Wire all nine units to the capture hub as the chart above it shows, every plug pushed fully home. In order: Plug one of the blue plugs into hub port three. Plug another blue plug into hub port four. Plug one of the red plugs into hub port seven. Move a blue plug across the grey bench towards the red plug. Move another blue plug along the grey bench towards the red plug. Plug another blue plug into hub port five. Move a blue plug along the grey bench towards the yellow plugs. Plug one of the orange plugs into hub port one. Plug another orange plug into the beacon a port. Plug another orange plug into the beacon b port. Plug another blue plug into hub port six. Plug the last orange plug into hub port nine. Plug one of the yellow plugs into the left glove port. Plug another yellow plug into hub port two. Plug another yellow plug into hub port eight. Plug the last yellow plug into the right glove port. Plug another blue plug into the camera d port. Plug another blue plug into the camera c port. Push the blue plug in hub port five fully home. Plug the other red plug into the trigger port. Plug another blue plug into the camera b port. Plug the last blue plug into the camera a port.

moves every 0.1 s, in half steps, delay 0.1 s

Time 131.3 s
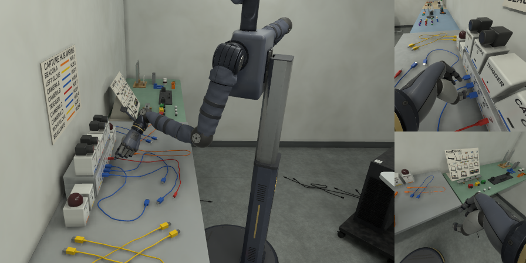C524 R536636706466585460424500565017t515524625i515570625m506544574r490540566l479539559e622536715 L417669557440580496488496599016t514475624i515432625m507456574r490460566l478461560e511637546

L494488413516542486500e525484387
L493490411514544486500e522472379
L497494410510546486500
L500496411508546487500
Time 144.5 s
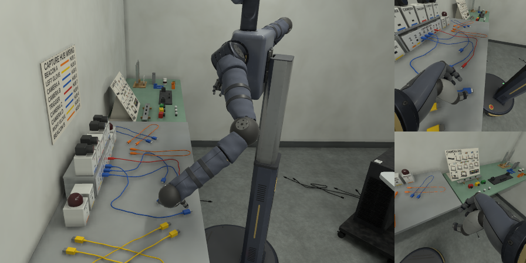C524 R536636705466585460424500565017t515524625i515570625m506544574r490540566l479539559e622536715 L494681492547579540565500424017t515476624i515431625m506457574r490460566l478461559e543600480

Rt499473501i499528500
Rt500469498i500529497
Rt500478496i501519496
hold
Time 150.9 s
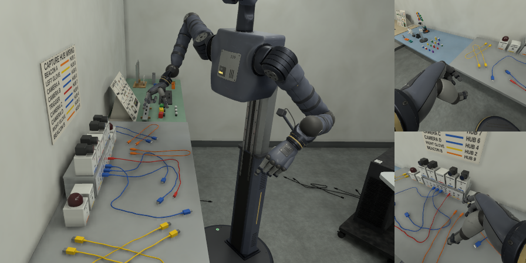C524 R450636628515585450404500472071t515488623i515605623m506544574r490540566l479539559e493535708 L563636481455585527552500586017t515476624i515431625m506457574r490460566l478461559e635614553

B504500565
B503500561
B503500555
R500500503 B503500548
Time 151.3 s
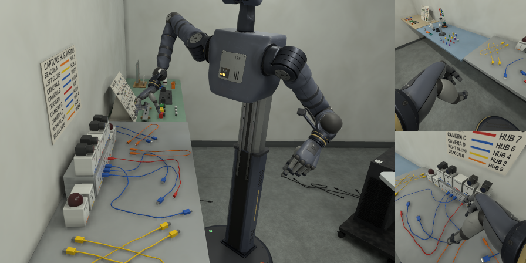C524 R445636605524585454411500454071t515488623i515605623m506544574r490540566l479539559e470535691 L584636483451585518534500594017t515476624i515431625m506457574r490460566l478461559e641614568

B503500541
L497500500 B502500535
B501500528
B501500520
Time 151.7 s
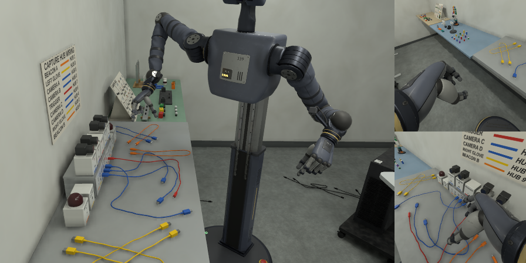C524 R444636590530585457418500443071t515488623i515605623m506544574r490540566l479539559e457536678 L597636486449585512522500598017t515476624i515431625m506457574r490460566l478461559e643614579

R501498502 B501500512
B501500505
hold
hold
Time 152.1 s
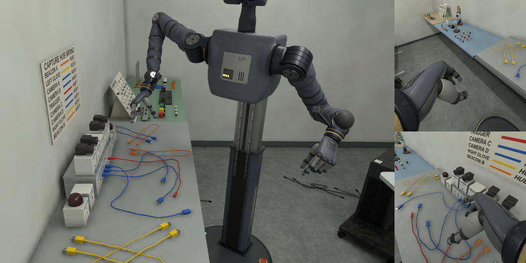C524 R444636587531585458419500441071t515488623i515605623m506544574r490540566l479539559e454535673 L600636487449585510519500598017t515476624i515431625m506457574r490460566l478461559e643614582

hold
R501500502 L500500500
hold
hold
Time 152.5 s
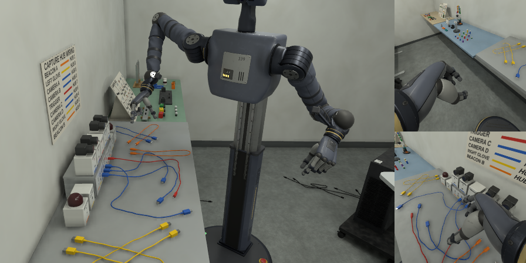C524 R444636587531585458419500441071t515488623i515605623m506544574r490540566l479539559e454535673 L600636487449585510519500598017t515476624i515431625m506457574r490460566l478461559e643614582

hold
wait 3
R489520469501502502500t500512502i500487502
R482540440501508504500t501516500i500481497
R489542436501520509500t500516497i500484495
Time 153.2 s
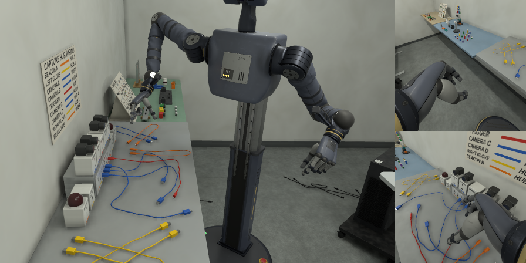C524 R443637585530586458419500441068t515490623i515603624m506544574r490540566l479539559e450536670 L600636487449585510519500598017t515476624i515431625m506457574r490460566l478461559e643614582

R500534445502532513500t500512491i500487485
R511530457505538516500t501512484i501489486
R516526466505538516500t501510486i501489489
R516524470507540515500t501512491i501490496
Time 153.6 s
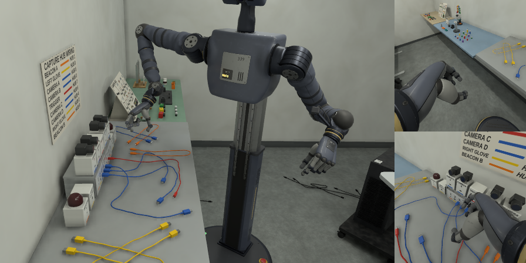C524 R441646572514588455409493460036t516510616i516579612m506544574r490540566l479539559e434551657 L599636487449585510519500598017t515476624i515431625m506457574r490460566l478461559e643614582

R515524471509542513500t501511496i501494499
R512526475508544512500t501510499i501495500
R514526481507546510500t500502499i501496500e487606406
R516524487507548510500i500497500e495598408
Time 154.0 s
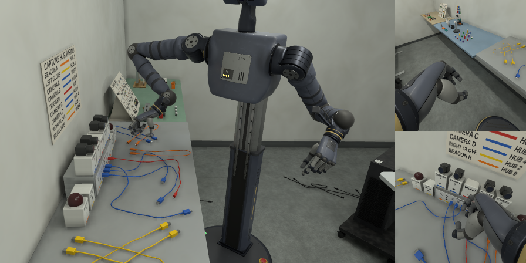C524 R444651566491591459402486489018t517524606i517570607m506544574r490540566l479539559e427574641 L600636487449585510519500598017t515476624i515431625m506457574r490460566l478461559e643614582

R515520493505546508500t500498500
R512518497506538506500t500502500
R509514499504530502500t500501500i500498500e524558475
R508512497501522502500t500507498i501492497m500500498r500500498l500500499e543566518
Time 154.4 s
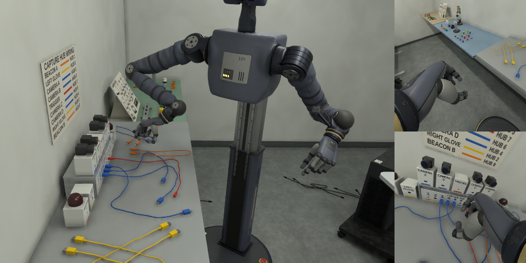C524 R446656565474591469404480520016t517524606i517567607m506544574r490540566l479539559e428592625 L600636487449585510519500598017t515476624i515431625m506457574r490460566l478461559e643614582

R504510499498516501500t500502500i500498500m499500500r500500501l500500501e562572551
R504506502498514501500i499502501m500500501r500500501l500500501e582578564
R500506507501518502500i499505502e599580564
R500512512501524502500e611578550
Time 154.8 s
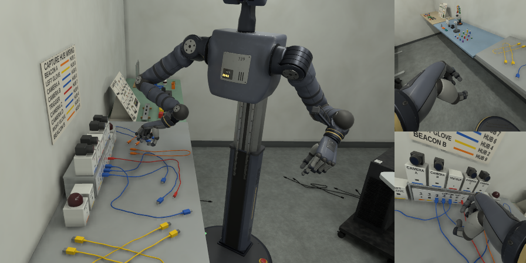C524 R448659565470592473408480534011t517528606i518564607m506543574r490540566l479539560e441608633 L600636487449585510519500598017t515476624i515431625m506457574r490460566l478461559e643614582

R500516514499532503500e624576534
R500522519498540504500e638574518
R501528528495548503500e635562506
R500528536492550503500e615544497
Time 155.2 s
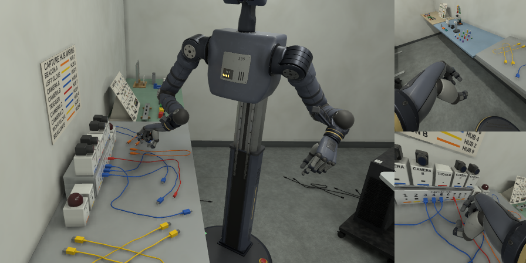C524 R447662569464592482419479555013t517527606i517567608m506544574r490540566l478539560e468624642 L600636487449585510519500598017t515476624i515431625m506457574r490460566l478461559e643614582

R497528540491548504500e598528493
R493530545489548505500e596520493
R491532551486548504500e594514494
R489534560485546507500e575506499
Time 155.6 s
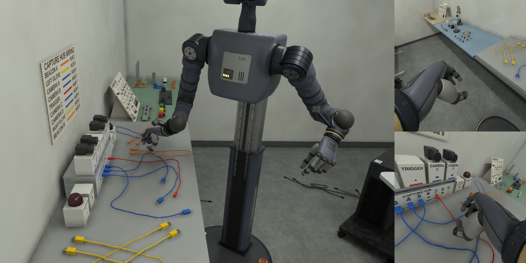C524 R446669579458590491446483582013t517527606i517567608m506544574r490540566l478539560e492632641 L600636487449585510519500598017t515476624i515431625m506457574r490460566l478461559e643614582

R486534566484546508500e553498504
R481534570483546511500e539494508
R478536572483542511500e530492509
R474538574486538511500e523492514
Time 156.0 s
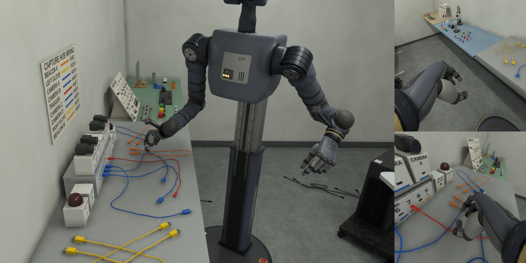C524 R443677593450587496479492597013t517527606i517567608m506544574r490540566l478539560e505632642 L600636487449585510519500598017t515476624i515431625m506457574r490460566l478461559e643614582

R472540571489530509500e511492514
R469538556494516506500e500492514
R475528538e494494513
R488514518
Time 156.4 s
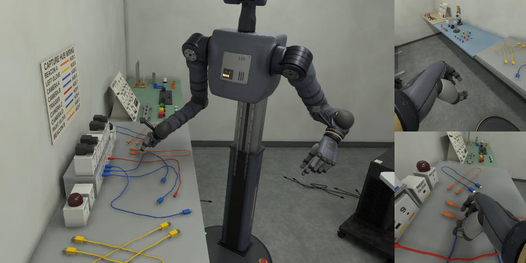C524 R436685608444583501501500600013t517527606i517567608m506544574r490540566l478539560e508630645 L600636487449585510519500598017t515476624i515431625m506457574r490460566l478461559e643614582

R498502504500500500500
hold
hold
hold
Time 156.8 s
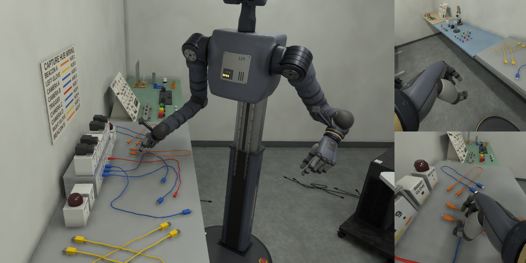C524 R434687611444583501501500600013t517527606i517567608m506544574r490540566l478539560e507629646 L600636487449585510519500598017t515476624i515431625m506457574r490460566l478461559e643614582

hold
hold
R499500498
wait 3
R483506499
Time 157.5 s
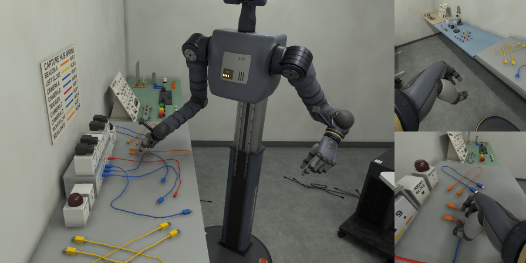C524 R434687610444583501501500600013t517527606i517567608m506544574r490540566l478539560e507630646 L600636487449585510519500598017t515476624i515431625m506457574r490460566l478461559e643614582

R464512500500502500500
R460520500
R465526501500502500500
R477528501
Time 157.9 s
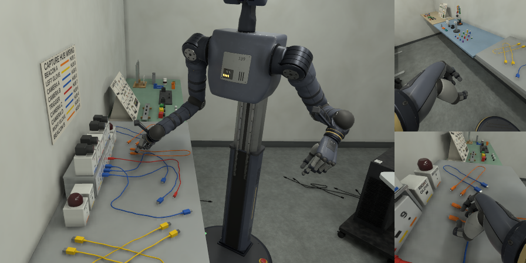C524 R428690610444583501502500600013t517527606i517567608m506544574r490540566l478539560e503631643 L600636487449585510519500598017t515476624i515431625m506457574r490460566l478461559e643614582

R488526500
R497520499e491502497
R500514500
R500510500
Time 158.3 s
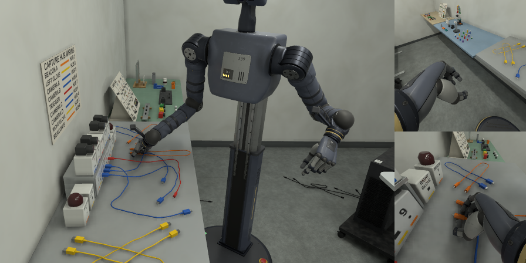C524 R425695610444583502503500600013t517527606i517567608m506544574r490540566l478539560e501632641 L600636487449585510519500598017t515476624i515431625m506457574r490460566l478461559e643614582

R501506502
hold
hold
R500504500t501504500i501496500
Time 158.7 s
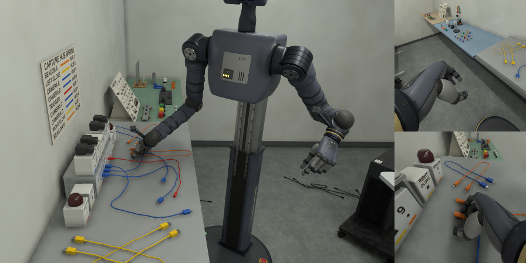C524 R425696610444583502503500600013t517527606i517567608m506544574r490540566l479539560e500632641 L600636487449585510519500598017t515476624i515431625m506457574r490460566l478461559e643614582

Ri501495500
R500504500i501495500
Rt500502500i500495500
Rt500502500i500495500
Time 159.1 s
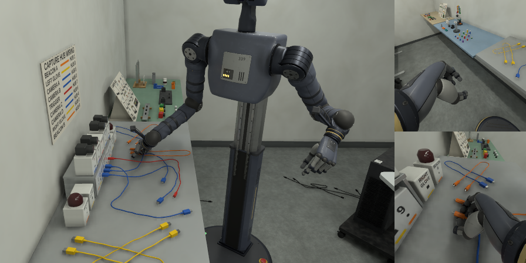C524 R425697610444583502503500600008t518531606i518563608m506544574r490540566l479539560e500632641 L600636487449585510519500598017t515476624i515431625m506457574r490460566l478461559e643614582

Rt500502500i501495500
Rt500503500i501495500
Rt500499500i500499499
Rt501509496i502491495m500500498r500500498l500500499
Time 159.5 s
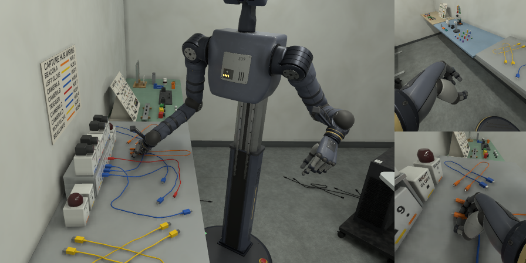C524 R425697610444583502503500600003t518532606i519558609m506543574r490540566l479539560e500632640 L600636487449585510519500598017t515476624i515431625m506457574r490460566l478461559e643614582

Rt502518490i503483488m500500497r500500497l500500497
Rt503524486i504479485m500500497
R500504500498502501500m500500497r500500497l501500497
R499502498498502494500i504479485m500500497r500500497
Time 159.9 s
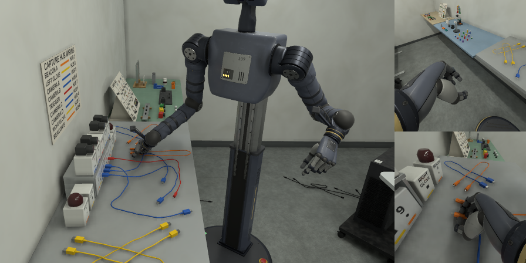C524 R425697611444583502503500600001t517534606i520556607m507544572r490540564l479539557e500632641 L600636487449585510519500598017t515476624i515431625m506457574r490460566l478461559e643614582

R499502498498500487500m500500497l501501498
R499502498500500488500t503522486m500500497r500500497l500500498
hold
R500502500500500500500i505478485m500500497r500501497l500500498
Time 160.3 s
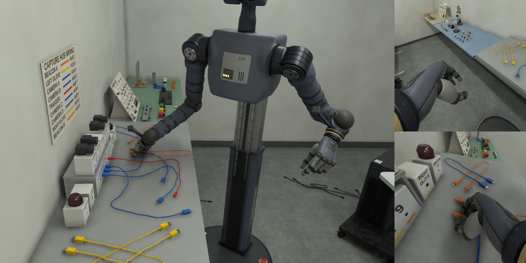C524 R425697611450587501503500600000t517535606i519557607m507544568r490540561l479540555e499633640 L600636487449585510519500598017t515476624i515431625m506457574r490460566l478461559e643614582

hold
Rm499497497r500497499l501499501
Rr500497500
Rm499497499
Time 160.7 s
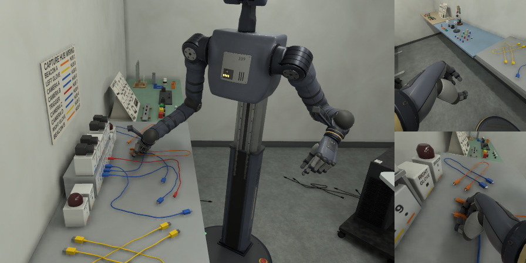C524 R425697610450587501503500600000t517535606i519557608m506543565r490540558l479540553e499633640 L600636487449585510519500598017t515476624i515431625m506457574r490460566l478461559e643614582

hold
hold
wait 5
R500498500
R500494500
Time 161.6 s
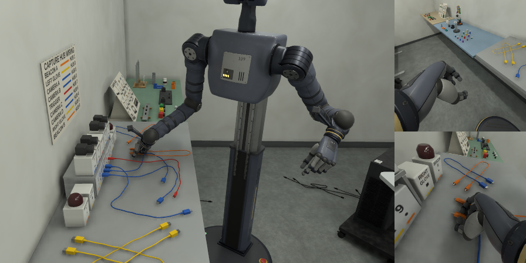C524 R425697610450587501503500600000t517535606i519557608m505540564r491538559l479538554e499633640 L600636487449585510519500598017t515476624i515431625m506457574r490460566l478461559e643614582

R500488500
R501480497
R501466487498500501500
R501454476494500499500e497500502
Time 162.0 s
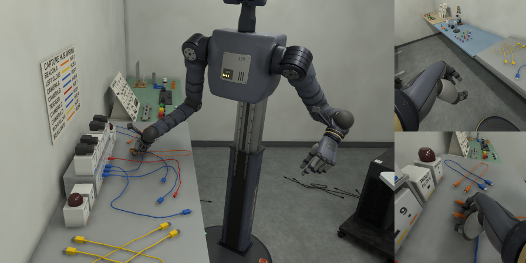C524 R425693610450587501503500600000t517535606i519556608m505540564r491538559l479538554e500632641 L600636487449585510519500598017t515476624i515431625m506457574r490460566l478461559e643614582

R500450460485498495500e496500501
R499450443474496493500e498502494
R500452426468494492500e498506482
R499456415468492492500e493512471
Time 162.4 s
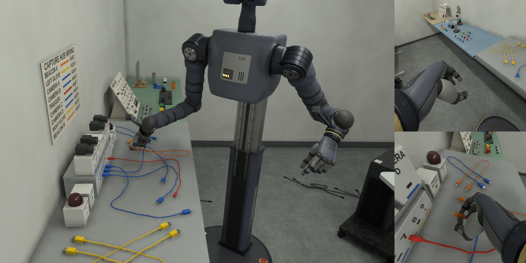C524 R426682599454588487501515599000t517535606i519556608m505540564r491538559l479538554e499633640 L600636487449585510519500598017t515476624i515431625m506457574r490460566l478461559e643614582

R499464407474492493500e487516458
R501472402480492494500e481518445
R500482397486494497500e478516433
R499490396494494499500e474514424
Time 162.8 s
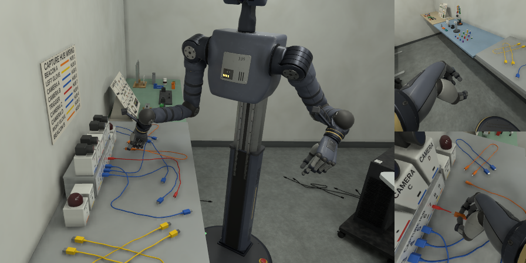C524 R426675577459586469497533594000t517535606i519556608m505540564r491538559l479538554e496636631 L600636487449585510519500598017t515476624i515431625m506457574r490460566l478461559e643614582

R496498395503496501500e468512414
R495506393509496503500e467508405
R495516393519498507500e467500395
R492524396525498510500e465488387
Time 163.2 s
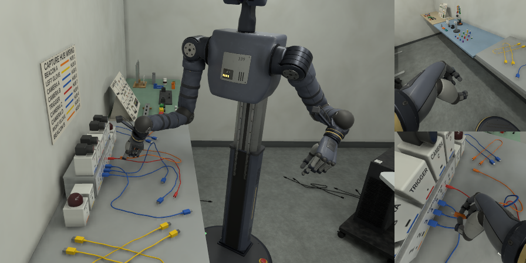C524 R425675554459587471493529596000t517535606i519556608m505540564r491538559l479538554e490638612 L600636487449585510519500598017t515476624i515431625m506457574r490460566l478461559e643615582

R489530402531498511500e466478386
R485534414531498511500
R479538430524498508500
R473540448516498506500
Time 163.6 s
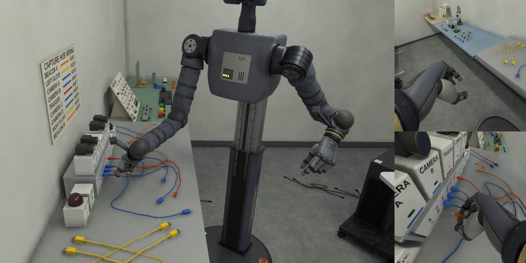C524 R422682533452587491491506599000t517535606i519556608m505540564r491538559l479538554e483634586 L600636487449585510519500598017t515476624i515431625m506457574r490460566l478461559e643614582

R469536467
R469528482
R480516491
hold
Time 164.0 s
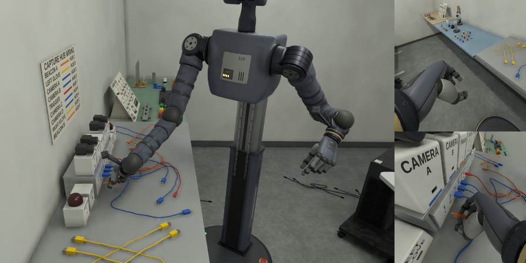C524 R415689527450586495490500600000t517535606i519556608m505540564r491538559l479538554e477627572 L600636487449585510519500598017t515476624i515431625m506457574r490460566l478461559e643614582

hold
hold
hold
hold
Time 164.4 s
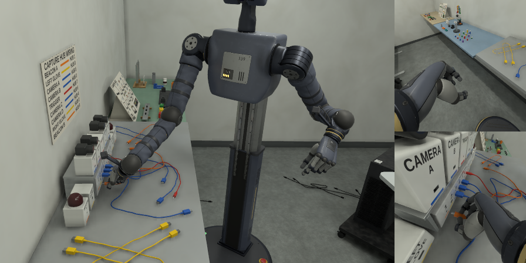C524 R415689527450587494490501599000t517535606i519556608m505540564r491538559l479538554e477626571 L600636487449585510519500598017t515476624i515431625m506457574r490460566l478461559e643614582

hold
hold
R501500502
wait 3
R496502501502502499500
